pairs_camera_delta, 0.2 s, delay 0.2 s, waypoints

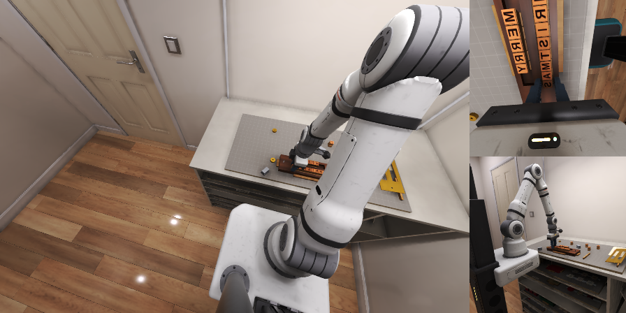R 287 48 765, 0 54 84, -25 82 -52, 26. Base. Camera 1574, 0 -54 -84

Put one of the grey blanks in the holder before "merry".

position x=-1 y=-8 z=-12 rotation rx=+0.2 ry=-0.2 rz=-0.3
